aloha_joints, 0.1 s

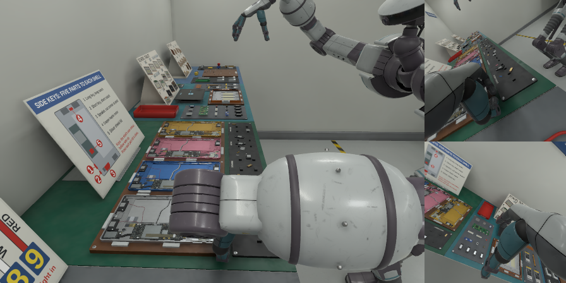R joints 141 74 -64 111 86 -95 35, 648 -418 360, 0 0 -100, 100 0 0, 119, tips 21 -14 152, 30 130 154, 6 130 155. L joints 118 69 -85 73 131 -86 -89, 714 521 -1, -3 -9 -100, 0 100 -9, 0, tips 24 -44 133, 27 -72 136, 9 -54 91. Torso joints 273. Base. Camera 693 970 444, 9 -91 -41, -100 -10 -1
[2.056, 1.211, -1.488, 1.271, 2.280, -1.504, -1.559, 0.00, 0.024, -0.044, 0.133, 0.027, -0.072, 0.136, 0.009, -0.054, 0.091, 2.453, 1.299, -1.125, 1.940, 1.493, -1.662, 0.614, 1.00, 0.021, -0.014, 0.152, 0.030, 0.130, 0.154, 0.006, 0.130, 0.155, 0.273, 0.000, 0.000, 0.000]

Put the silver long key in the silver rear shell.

[2.058, 1.207, -1.486, 1.265, 2.279, -1.507, -1.558, 0.00, 0.024, -0.045, 0.133, 0.027, -0.071, 0.136, 0.009, -0.055, 0.092, 2.452, 1.299, -1.126, 1.940, 1.493, -1.662, 0.614, 1.00, 0.021, -0.014, 0.152, 0.030, 0.130, 0.154, 0.006, 0.130, 0.155, 0.273, 0.000, 0.000, 0.000]
